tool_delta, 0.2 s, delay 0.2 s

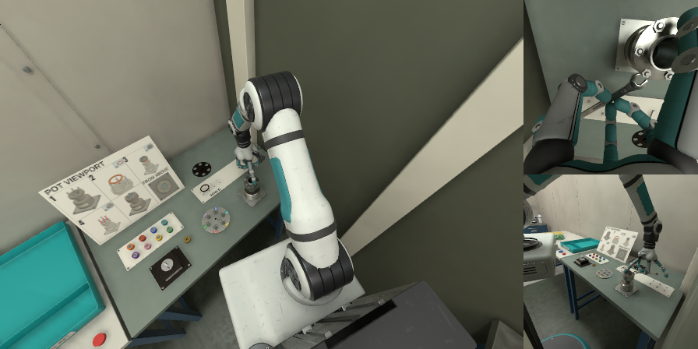R -55 770 624, 13 99 -2, -99 13 8, 8, tips 0 -12 132, 110 -36 130, 7 10 132, -7 10 132, -110 -36 130. Camera 885, 0 80 60, 100 0 0

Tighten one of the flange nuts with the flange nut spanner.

R501491491497500510492t500503498i502499498m499498498r501498499l498500498
